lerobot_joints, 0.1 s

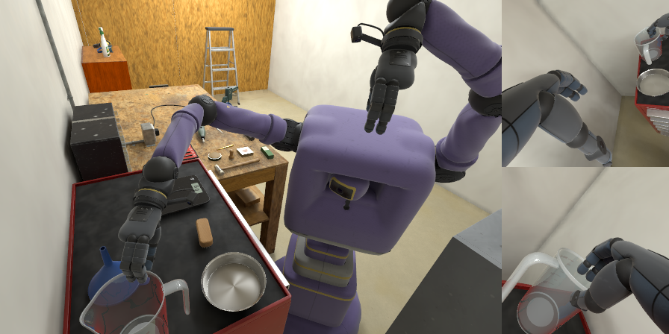R joints -42 125 40 79 114 -13 1, 691 -409 150, 48 11 -87, 85 18 50, 27, tips 17 18 106, 26 60 106, 7 60 106. L joints 156 -4 -86 57 -74 103 -116, 411 -55 415, 0 0 -100, -100 0 0, 83, tips 17 11 104, 26 -92 107, 7 -92 107. Torso joints 292. Camera 928 -148 589, -81 -22 -55, -29 95 6
{"right_j1.pos": -41.5, "right_j2.pos": 125.5, "right_j3.pos": 40.0, "right_j4.pos": 79.3, "right_j5.pos": 114.1, "right_j6.pos": -13.2, "right_j7.pos": 1.2, "right_grip.pos": 32, "right_thumb_x.pos": 16.6, "right_thumb_y.pos": 18.1, "right_thumb_z.pos": 105.8, "right_index_x.pos": 26.3, "right_index_y.pos": 60.4, "right_index_z.pos": 106.4, "right_middle_x.pos": 7.2, "right_middle_y.pos": 60.4, "right_middle_z.pos": 106.4, "left_j1.pos": 156.0, "left_j2.pos": -4.2, "left_j3.pos": -85.7, "left_j4.pos": 57.4, "left_j5.pos": -73.6, "left_j6.pos": 103.3, "left_j7.pos": -115.7, "left_grip.pos": 100, "left_thumb_x.pos": 16.8, "left_thumb_y.pos": 10.8, "left_thumb_z.pos": 104.2, "left_index_x.pos": 26.3, "left_index_y.pos": -91.8, "left_index_z.pos": 106.6, "left_middle_x.pos": 7.2, "left_middle_y.pos": -91.8, "left_middle_z.pos": 106.6, "t1.pos": 292.4}

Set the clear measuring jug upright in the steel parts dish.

{"right_j1.pos": -43.2, "right_j2.pos": 125.2, "right_j3.pos": 40.3, "right_j4.pos": 79.1, "right_j5.pos": 114.0, "right_j6.pos": -11.9, "right_j7.pos": 0.7, "right_grip.pos": 23, "right_thumb_x.pos": 16.6, "right_thumb_y.pos": 22.1, "right_thumb_z.pos": 105.8, "right_index_x.pos": 26.3, "right_index_y.pos": 55.4, "right_index_z.pos": 106.4, "right_middle_x.pos": 7.2, "right_middle_y.pos": 55.4, "right_middle_z.pos": 106.4, "left_j1.pos": 156.0, "left_j2.pos": -4.1, "left_j3.pos": -85.7, "left_j4.pos": 57.5, "left_j5.pos": -73.6, "left_j6.pos": 103.3, "left_j7.pos": -115.7, "left_grip.pos": 100, "left_thumb_x.pos": 16.8, "left_thumb_y.pos": 10.8, "left_thumb_z.pos": 104.2, "left_index_x.pos": 26.3, "left_index_y.pos": -91.8, "left_index_z.pos": 106.6, "left_middle_x.pos": 7.2, "left_middle_y.pos": -91.8, "left_middle_z.pos": 106.6, "t1.pos": 292.4}
